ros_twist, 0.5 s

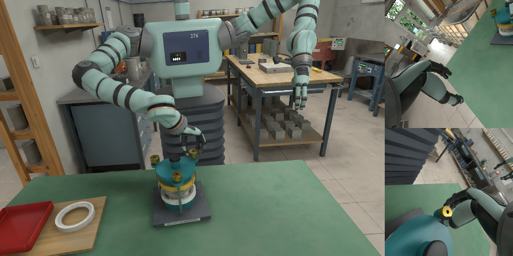R 427 -49 178, 0 -1 -100, -36 93 -1, 22, tips 12 23 104, 20 57 105, 5 58 105. L 415 308 303, 0 0 -100, -94 33 0, 55, tips 13 -5 105, 20 -73 106, 5 -73 105. Base. Camera 1092 -128 574, -90 11 -42, 15 99 -7

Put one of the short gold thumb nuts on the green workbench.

right_twist: {linear: {x: 0.001, y: 0.001, z: 0.001}, angular: {x: 0.00, y: 0.02, z: 2.13}}
right_gripper: {position: 0.007}
right_thumb: {thumb_x: 0.001, thumb_y: -0.005, thumb_z: 0.002}
right_index: {index_x: 0.000, index_y: 0.005, index_z: 0.002}
right_middle: {middle_x: 0.000, middle_y: 0.003, middle_z: 0.001}
left_twist: {linear: {x: 0.000, y: 0.001, z: 0.000}, angular: {x: 0.00, y: 0.00, z: 0.00}}
left_gripper: {position: 0.056}
left_thumb: {thumb_x: 0.000, thumb_y: 0.000, thumb_z: 0.000}
left_index: {index_x: 0.000, index_y: 0.000, index_z: 0.000}
left_middle: {middle_x: 0.000, middle_y: 0.000, middle_z: 0.000}
cmd_vel: {linear: {x: 0.000, y: 0.000}, angular: {z: 0.000}}
